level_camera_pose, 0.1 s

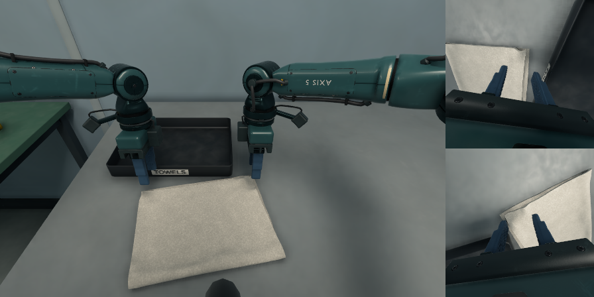R 78 377 379, 0 99 -16, -2 -16 -99, 46. L -176 375 359, 2 99 -17, 1 17 99, 46. Base. Head 0 40. Camera 1253, 0 64 77, 100 0 0
R519594345500599484498484401046 L456594340502599483501517599046 B500500500 E500500

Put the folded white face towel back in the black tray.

R523592337498599485483485403046 L461591341499599484516516597046
